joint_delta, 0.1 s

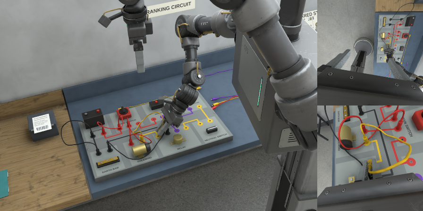R joints 47 61 -122 118 32 -45 68, 388 -323 58, 62 15 -77, 24 -97 0, 13. L joints 153 -16 -129 81 -31 67 -157, 450 -79 590, 0 0 -100, 0 -100 0, 110. Torso joints 933. Base. Camera 470 828 1135, -6 -78 -63, -99 12 -5

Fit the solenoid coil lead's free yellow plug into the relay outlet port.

R497497500493502503501487 B500500500
